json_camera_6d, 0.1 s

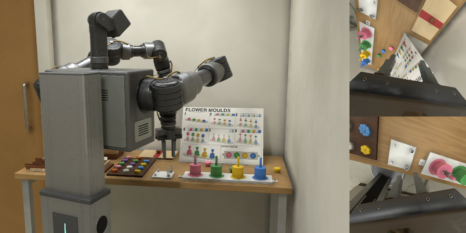R -26 169 1747, 1 99 17, 94 -7 32, 31. L -11 -68 1993, 26 95 17, -5 -16 99, 63. Base. Camera 574, -1 -99 -17
{"right": {"position": [-0.026, 0.169, 1.747], "rotation": [-0.328, -0.155, 0.932, 0.945, -0.068, 0.321], "gripper": 0.031}, "left": {"position": [-0.011, -0.068, 1.993], "rotation": [-0.966, 0.260, -0.005, -0.048, -0.162, 0.986], "gripper": 0.063}, "base": [0.000, 0.000, 0.000]}

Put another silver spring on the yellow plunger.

{"right": {"position": [-0.030, 0.199, 1.752], "rotation": [-0.329, -0.159, 0.931, 0.944, -0.067, 0.322], "gripper": 0.031}, "left": {"position": [-0.011, -0.068, 1.992], "rotation": [-0.966, 0.260, -0.004, -0.048, -0.162, 0.986], "gripper": 0.063}, "base": [0.000, 0.000, 0.000]}
